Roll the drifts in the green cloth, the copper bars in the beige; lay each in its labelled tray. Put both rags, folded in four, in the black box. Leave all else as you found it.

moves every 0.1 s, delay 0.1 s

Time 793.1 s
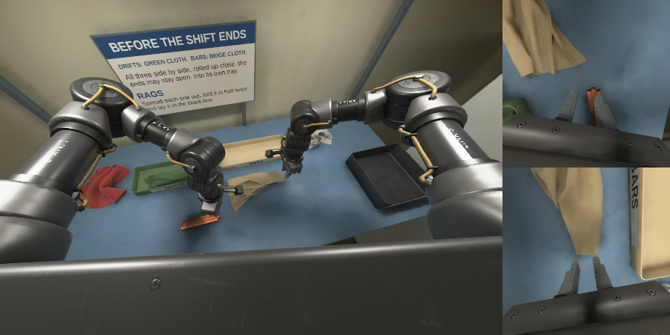C557 R537655344500600501476499597025e590557333 L472654305500600500480500402031e423561329 E497557

R506492499 L526506510500511500500
R506492499500500500500 L525506510501511500500e521500502
R504495499 L515504506e516498501
L505501502
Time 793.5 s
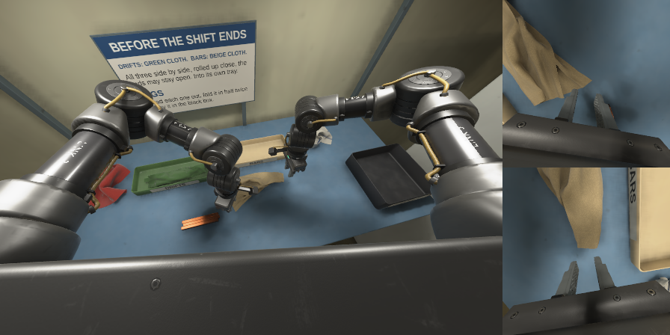C557 R540651343500600500476500597030e593555332 L482656310499600500465500406031e432561330 E497557

L500500500500500499500
hold
hold
hold
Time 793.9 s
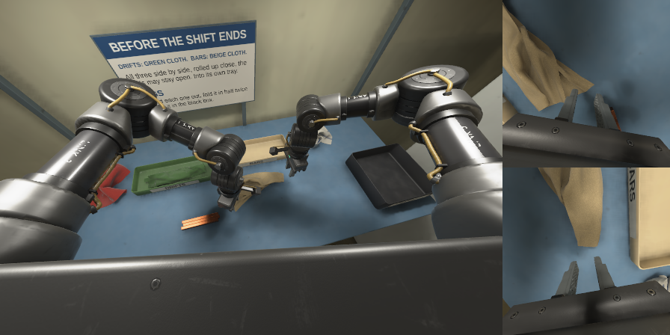C557 R540651343500600500476500597030e593555332 L483656310500600500464500407031e432561330 E497557

hold
L500501500
hold
hold
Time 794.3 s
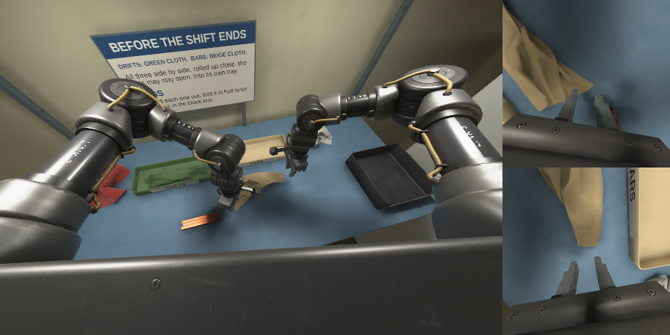C557 R540651343500600500476500597030e593555333 L483656310500600500464500407031e432561330 E497557

hold
L500501500
hold
L500503500500498500500
L501508501499495500500
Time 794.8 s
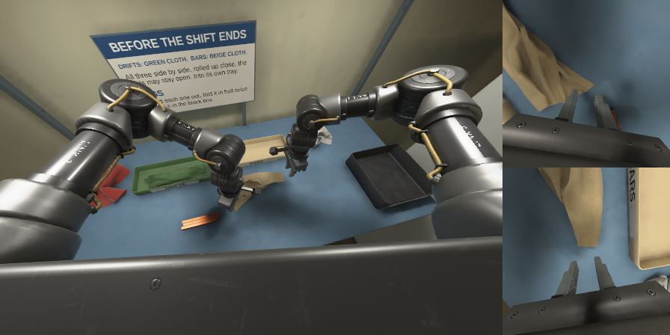C557 R540651343500600500476500597030e593555333 L483657310500600500465500406031e432562330 E497557

L502512501499493501500
L502513502499493501500
L503513502500492500500
L502513501500492500500
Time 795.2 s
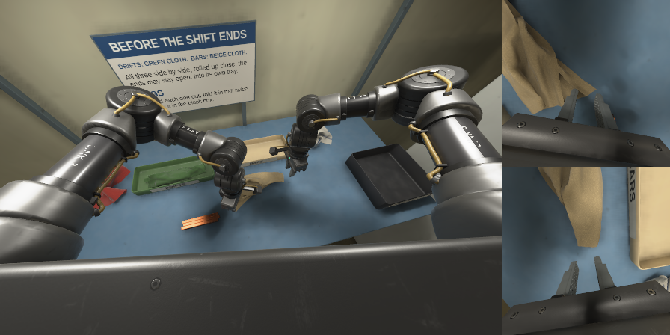C557 R540651343500600500476500597030e593555332 L484662311500600499476499403031e432566329 E497557

L501511500500494500500
L501508501
L501506501
L500506500
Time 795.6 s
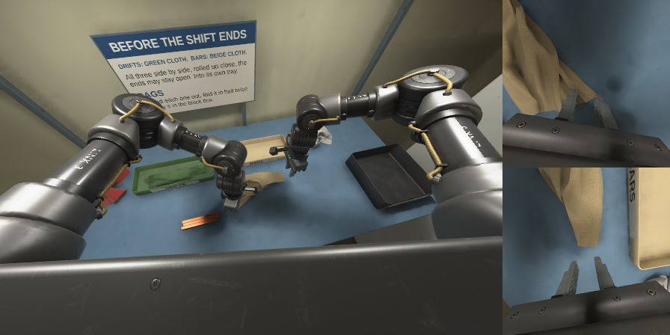C557 R540651343500600500476500597030e593555333 L484665311500600499481499402031e433569328 E497557

L500505499
L500502500500500500497
L500502500499500500492
hold
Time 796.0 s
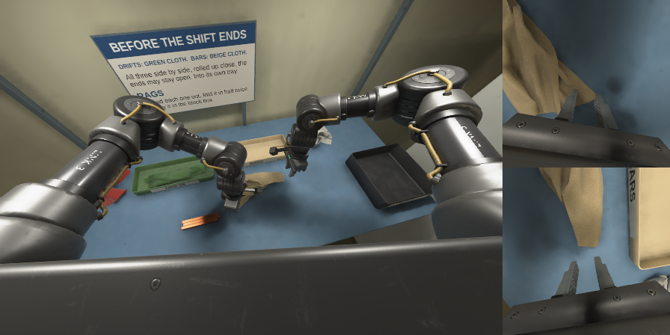C557 R540651343500600500476500597030e593555333 L484666311500600499481499402023e433570328 E497557

hold
hold
L500502499500500500496
hold
